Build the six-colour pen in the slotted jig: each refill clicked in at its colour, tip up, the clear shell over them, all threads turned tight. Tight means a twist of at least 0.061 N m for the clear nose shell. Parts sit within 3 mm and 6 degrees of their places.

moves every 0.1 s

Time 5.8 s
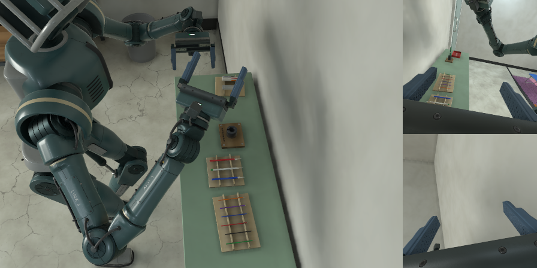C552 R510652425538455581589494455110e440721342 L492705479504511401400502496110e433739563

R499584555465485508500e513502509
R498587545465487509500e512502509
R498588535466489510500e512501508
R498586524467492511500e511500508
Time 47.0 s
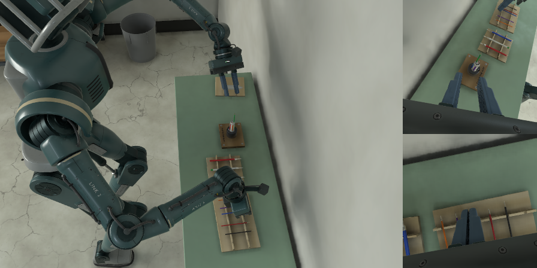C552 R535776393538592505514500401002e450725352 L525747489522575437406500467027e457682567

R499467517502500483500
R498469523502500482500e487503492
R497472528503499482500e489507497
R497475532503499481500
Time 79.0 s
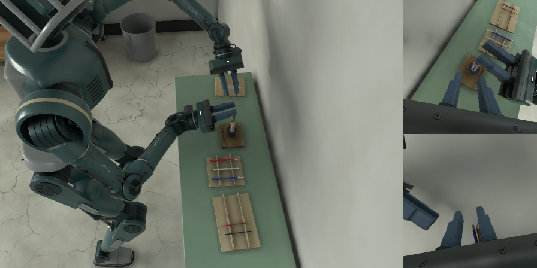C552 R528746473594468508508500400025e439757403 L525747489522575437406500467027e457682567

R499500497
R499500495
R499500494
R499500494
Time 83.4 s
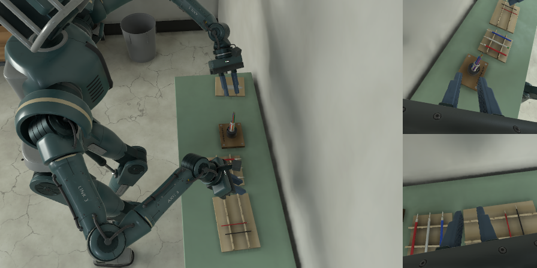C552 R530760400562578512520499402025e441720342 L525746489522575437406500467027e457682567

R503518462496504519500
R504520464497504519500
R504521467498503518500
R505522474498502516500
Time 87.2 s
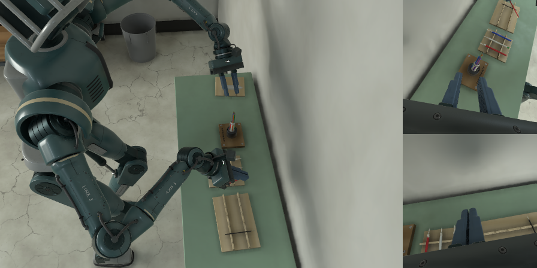C552 R533754412579560511514499401002e443724346 L525747489522575437406500467027e457682567

R493483539503499481500e497526518
R492483539502499481500e496528521
R491484539502499481500
R490485539503499481500
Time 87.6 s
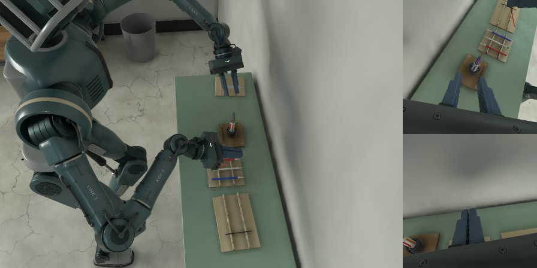C552 R529748428592536514515498401002e442735354 L525746489522575437406500467027e457682567

R489486539503499481500
R489486538503500481500
R488487538503501481500
R488488539503501481500
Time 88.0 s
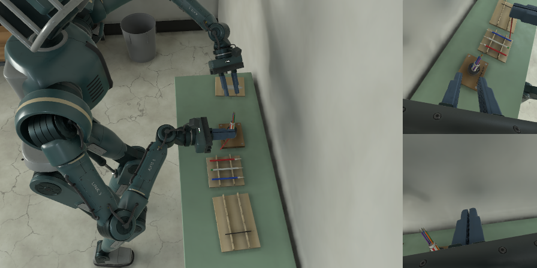C552 R525743442598513514515499401002e439747367 L525747489522575437406500467027e457682567

R489489539503502481500
R490490539503502481500
R492492539503502482500
R495493538502503482500
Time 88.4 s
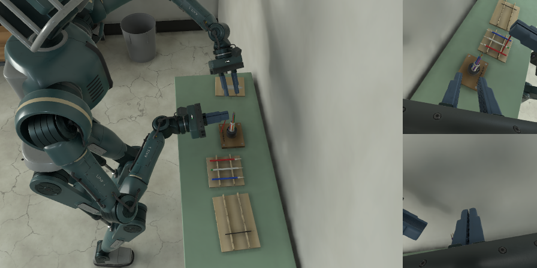C552 R521739459598486511511500401002e438754383 L525747489522575437406500467027e457682567

R502496533502503484500
R507500527501502487500
R510503517500501492500
R509503508
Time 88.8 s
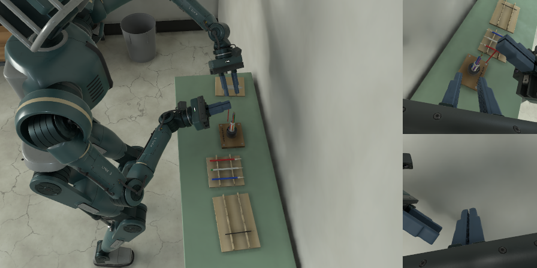C552 R524739470594467507508499400002e441755396 L525747489522575437406500467027e457682567

R506502503
hold
hold
hold
R501500500
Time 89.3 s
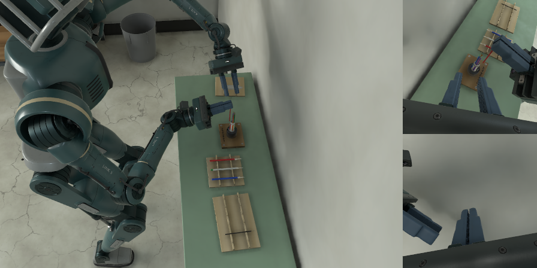C552 R525739471594468508508499400002e442755398 L525746489522575437406500467027e457682567

R503501500
R505502500
R506502500
R504503500
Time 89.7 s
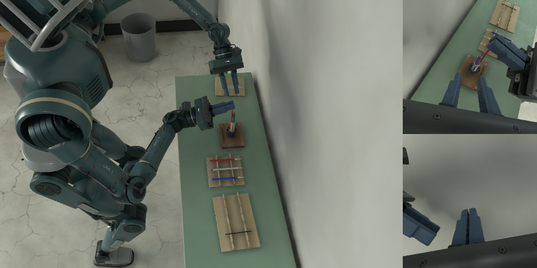C552 R527740471594468508508499400002e443755398 L525747489522575437406500467027e457682567

R501504500
R500505501
R500505501
R500505500
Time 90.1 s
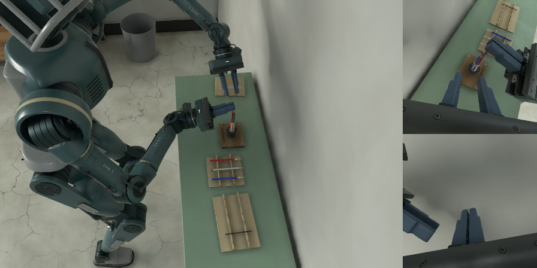C552 R527741471594468508508499400002e443755399 L525747489522575437406500467027e457682567

R500505499
R500506500
R500506500
R500505500
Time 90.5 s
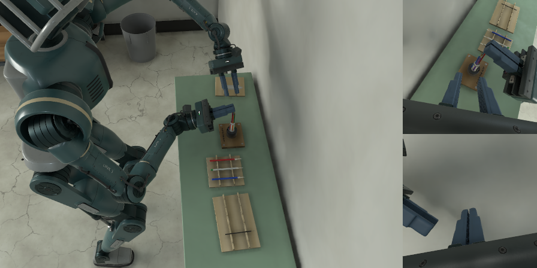C552 R527744471594468508508499400002e443755399 L525747489522575437406500467027e457682567

R500505500
R500505500
R500505500500500500523
R500504500
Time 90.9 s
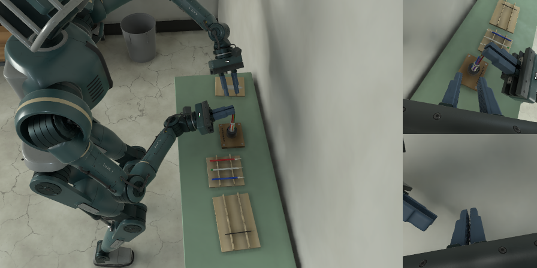C552 R527746471594468508508499400004e442755399 L525747489522575437406500467027e457682567

hold
hold
hold
hold
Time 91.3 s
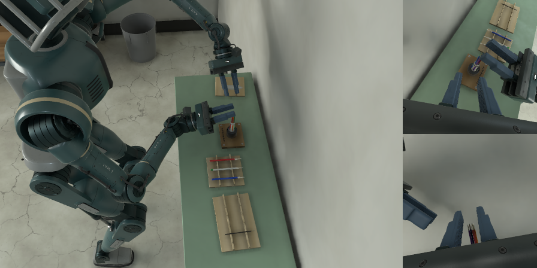C552 R527746471594468508508499400025e442755399 L525747489522575437406500467027e457682567

hold
hold
R499500501
R499500503
R498500505
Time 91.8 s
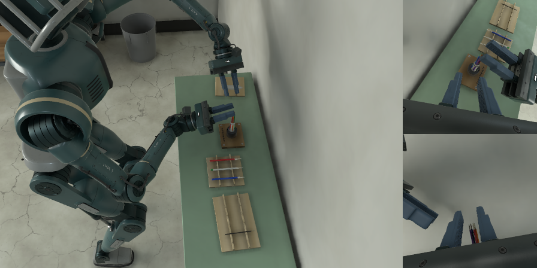C552 R526746472594468508508499400025e442755400 L525747489522575437406500467027e457682567

R498499506
R498499506
R499500506
R499501505
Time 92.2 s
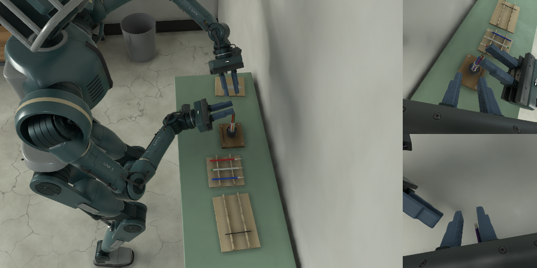C552 R526746474594468508508499400025e442755402 L525747489522575437406500467027e457682567

R499503502e503499501
R499504500
R500504500
R500505500
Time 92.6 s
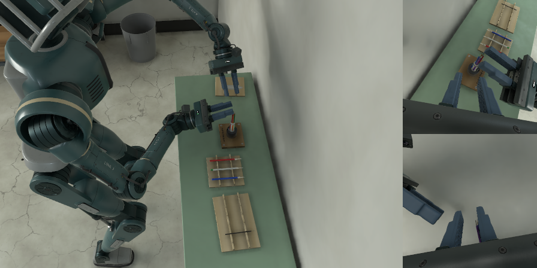C552 R525748475594467508508499400025e443755402 L525747489522575437406500467027e457682567

R500505500
R500506500
R500507500
R500509500
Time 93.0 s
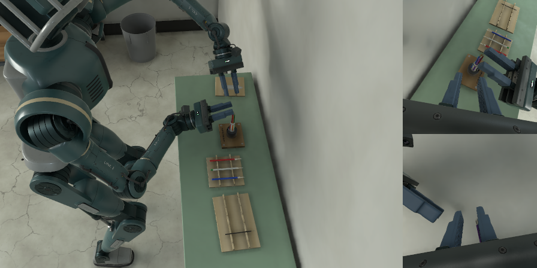C552 R525748475594466508508499400025e443755403 L525746489522575437406500467027e457682567

R500511500
R500513499
R500514499
R501501500500500501500
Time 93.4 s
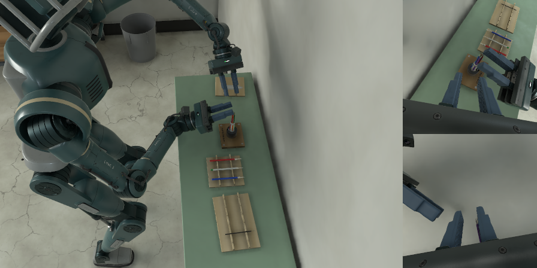C552 R525748475593464508508499400025e443755403 L525746489522575437406500467027e457682567

R501501500500500503500
hold
hold
hold
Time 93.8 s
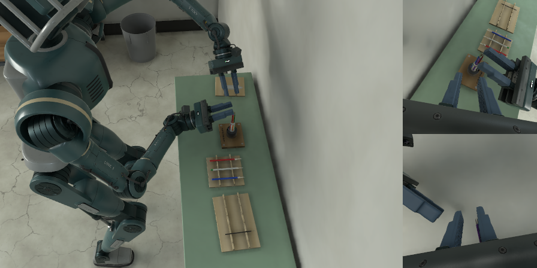C552 R526748475594466508508499400025e443755403 L525746489522575437406500467027e457682567

hold
R489500498
R479498496500499503500
R477494489500496507500
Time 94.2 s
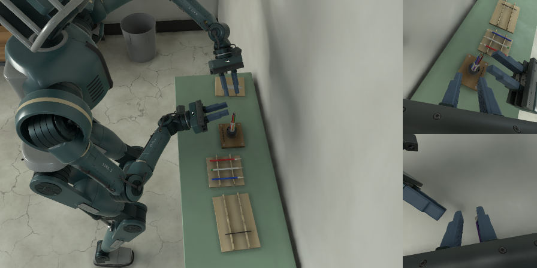C552 R521748474594468508508499400025e440756401 L525747489522575437406500467027e457682567

R483491480499493511500
R491494470497491514500
R498498465496491516500
R504501462496491517500
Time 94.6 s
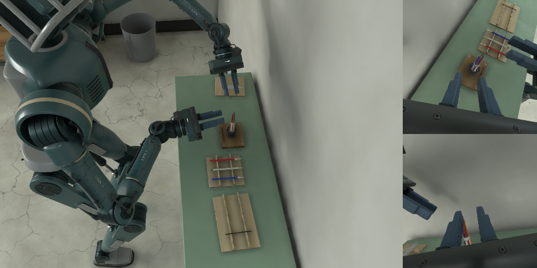C552 R517746461597490521521499402025e435755382 L525746489522575437406500467027e457682567

R507503461496491517500e504476448
R509506460495492517500e507470449
R510507460495494518500e508465452
R510508459494495518500
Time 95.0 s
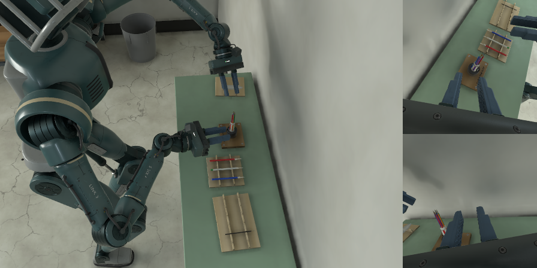C552 R521748444593516532532499405025e437744361 L525746489522575437406500467027e457682567

R511510457494497518500
R511511455494498519500
R511511455493500519500
R509512454493501519500
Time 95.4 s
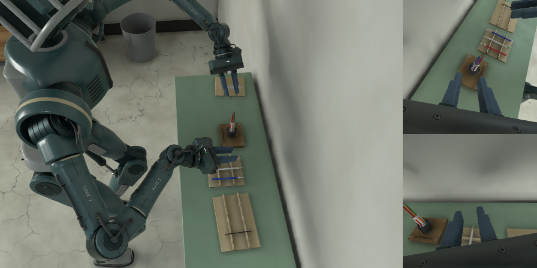C552 R525751428586539532535498406025e440726345 L525747489522575437406500467027e457682567

R508513454493503519500
R507513454494504519500
R507514455494504519500
R506514455494505519500
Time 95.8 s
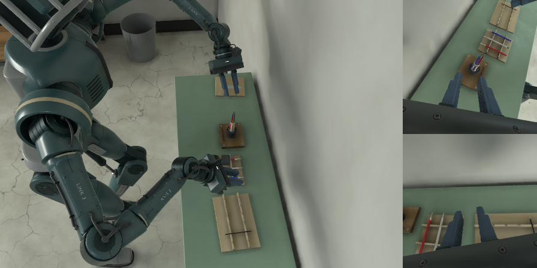C552 R528757409574564523531499405025e440713338 L525747489522575437406500467027e457682567

R505515455495506519500
R505516456495507519500
R505516457495507519500
R506518459496506519500
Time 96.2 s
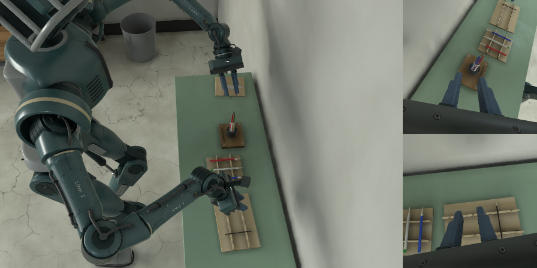C552 R530764388552584511522499402025e442707337 L525747489522575437406500467027e457682567

R507520461497506518500
R507521467497506516500
R507521475498505513500
R506518485499503508500
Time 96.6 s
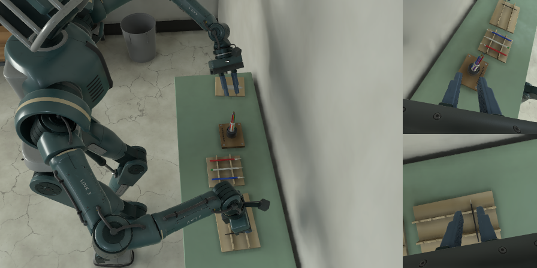C552 R533772376534594506515501401025e447708341 L525747489522575437406500467027e457682567

R505513492
R503507497
hold
hold
hold
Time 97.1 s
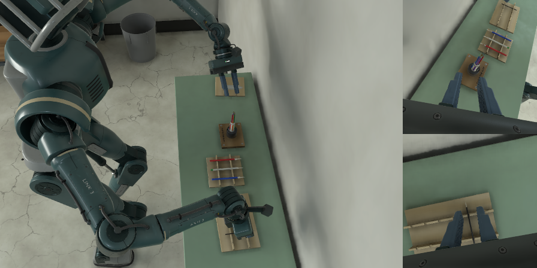C552 R534775375533594505514501401025e448710342 L525746489522575437406500467027e457682567

R504506503499500500490
R507513506
R507515507500500500500
R505512503
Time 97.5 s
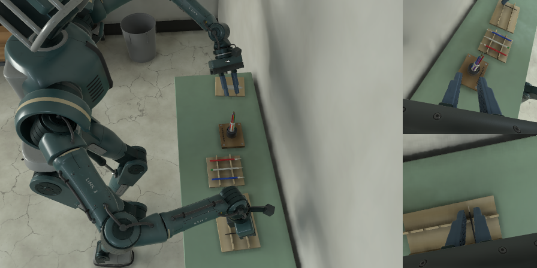C552 R537779377532594505514500401015e451712345 L525747489522575437406500467027e457682567

R503508501
R502505500
R502503500
R501501500
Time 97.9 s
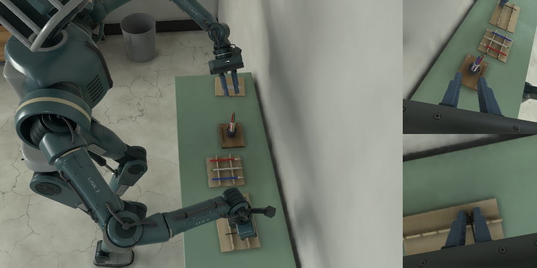C552 R538781377533594505514500401015e452713346 L525747489522575437406500467027e457682567

hold
R500499500500500500485
hold
hold
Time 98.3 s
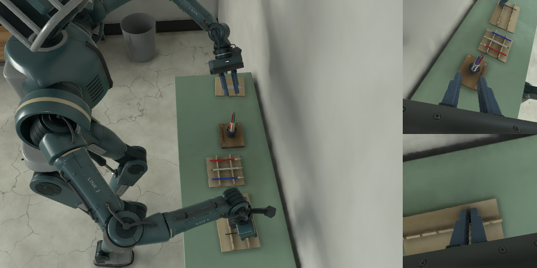C552 R538781377533594505514500401006e452713346 L525747489522575437406500467027e457682567

hold
hold
hold
R500496500
R500491501500500499500
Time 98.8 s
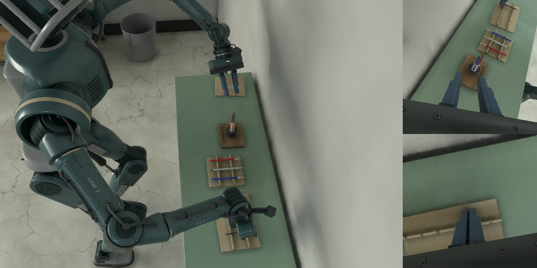C552 R538780377533594505514500401002e452713346 L525747489522575437406500467027e457682567

R500480506501500494500
R499471512502500488500
R498466521502500483500
R496468530502500482500
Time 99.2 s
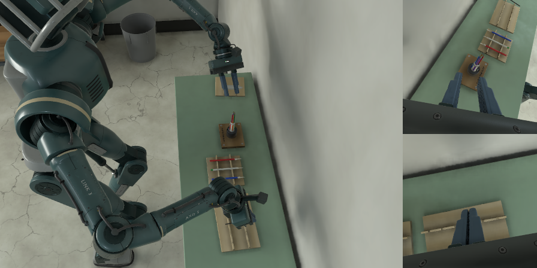C552 R537768383550587506514499401002e447710341 L525746489522575437406500467027e457682567

R496471536503500482500
R495475539503500482500
R495478541503499481500
R494480542503499481500
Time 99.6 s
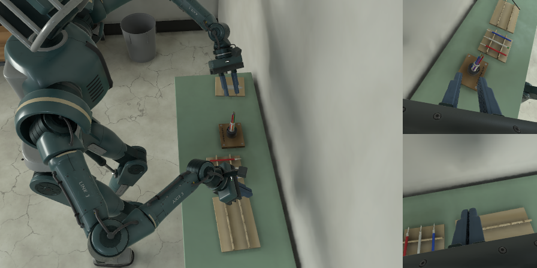C552 R535758399571570509514499401002e444711340 L525747489522575437406500467027e457682567

R494481542503499481500
R494482542502499481500
R493484543502499481500
R492484543503499481500
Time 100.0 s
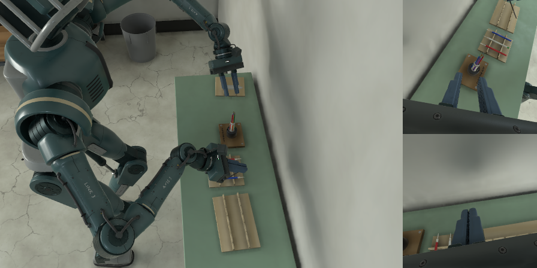C552 R532751417587548512515499401002e445720345 L525747489522575437406500467027e457682567

R490485542503499481500
R490486542503499481500
R489486543503499481500
R488487542503500481500
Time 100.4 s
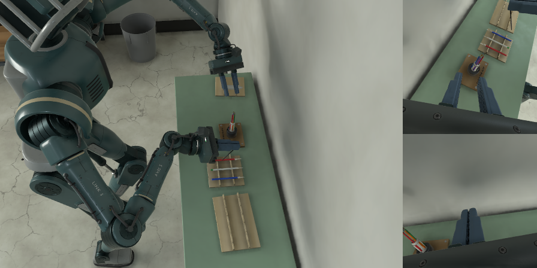C552 R528745435596523515516499401002e446732355 L525747489522575437406500467027e457682567

R487488542503501481500
R487489542503501481500
R488490542503502481500
R489491542502502481500e504520542
